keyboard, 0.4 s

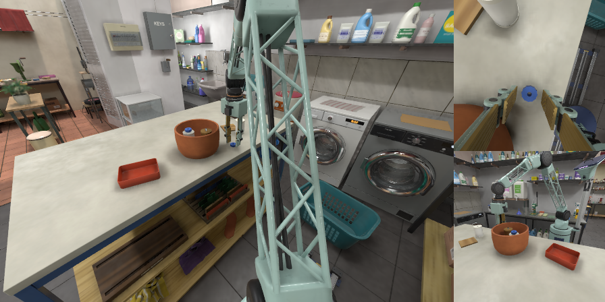R 37 485 884, 0 100 0, 77 0 -64, 56. Camera 527, 0 53 85, 100 0 0

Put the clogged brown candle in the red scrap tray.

> a14 r74 s2 e10 z29
